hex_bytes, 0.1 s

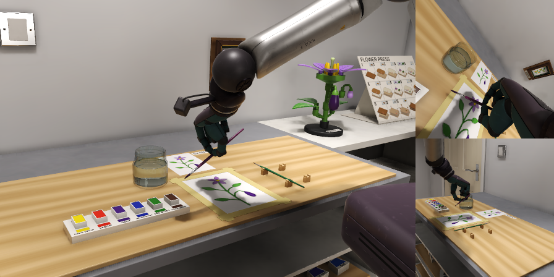R 27 272 788, 24 96 16, -51 -1 86, 0, tips 17 37 106, 19 53 109, 7 44 65, -10 42 58, -21 40 53. Base. Camera 359, 1 28 96, 100 -4 0

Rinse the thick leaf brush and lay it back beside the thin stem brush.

70684B855800800800FE9800800800800800800800800800800800800800800800800800800
